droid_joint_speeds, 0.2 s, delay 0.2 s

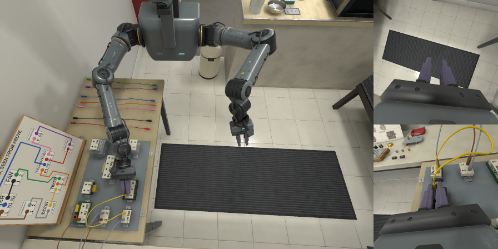R joints 95 16 -119 47 -19 -11 -57, 875 -177 71, 87 9 -48, 11 -99 0, 10. L joints 125 39 -122 82 -75 1 -48, 647 373 167, 41 24 -88, 11 -97 -22, 24. Torso joints 290. Base. Camera 957 121 986, -44 -2 -90, -2 100 -1

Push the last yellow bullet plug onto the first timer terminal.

[-0.01, -0.01, 0.00, -0.03, 0.00, 0.01, 0.00, 1.00, 0.00, 0.00, 0.00, -0.01, 0.00, 0.00, 0.00, 0.75, 0.001, 0.000, 0.000, 0.00]
